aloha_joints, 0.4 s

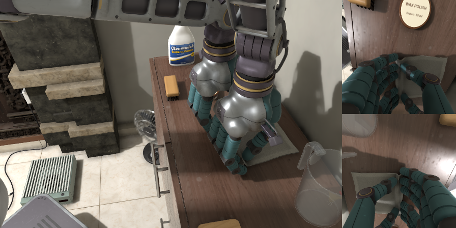R joints 41 46 8 97 -47 30 -141, 592 -562 30, 3 -2 -100, -81 59 -3, 8, tips 0 -21 232, 37 15 235, 0 15 234, -37 17 234. L joints -59 110 -75 37 71 70 170, 678 -440 30, 3 -3 -100, 81 -58 5, 6, tips 0 20 232, 37 -15 234, 0 -14 235, -37 -14 235. Torso joints 198. Camera 97 -714 631, 58 46 -67, 59 -81 -4
[-1.021, 1.921, -1.301, 0.637, 1.242, 1.220, 2.974, 0.03, 0.000, 0.020, 0.232, 0.037, -0.015, 0.234, 0.000, -0.014, 0.235, -0.037, -0.014, 0.235, 0.713, 0.807, 0.135, 1.701, -0.815, 0.529, -2.454, 0.04, 0.000, -0.021, 0.232, 0.037, 0.015, 0.235, 0.000, 0.015, 0.234, -0.037, 0.017, 0.234, 0.198]

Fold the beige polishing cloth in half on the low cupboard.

[-1.010, 1.925, -1.304, 0.617, 1.237, 1.229, 2.985, 0.00, 0.000, 0.019, 0.232, 0.037, -0.007, 0.235, 0.000, -0.006, 0.235, -0.037, -0.005, 0.235, 0.714, 0.814, 0.137, 1.694, -0.811, 0.537, -2.458, 0.00, 0.000, -0.021, 0.232, 0.037, 0.007, 0.235, 0.000, 0.007, 0.235, -0.037, 0.010, 0.234, 0.198]
